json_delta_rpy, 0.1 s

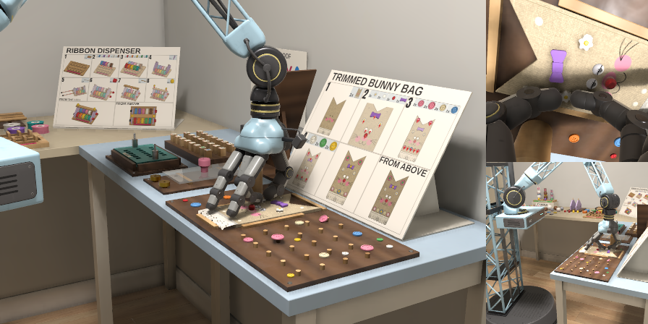R 659 -90 14, -4 -2 -100, -100 -5 4, 9, tips 0 -18 157, 30 117 163, 0 14 160, -30 116 164. Base. Camera -202 -1001 426, 64 72 -26, 75 -66 0

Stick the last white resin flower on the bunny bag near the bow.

{"arm": {"position": {"x": -0.3, "y": -0.4, "z": 3.5}, "grip": 0.08, "thumb": {"thumb_x": 0.0, "thumb_y": -1.2, "thumb_z": -0.3}, "middle": {"middle_x": 0.0, "middle_y": 1.0, "middle_z": 0.1}}}
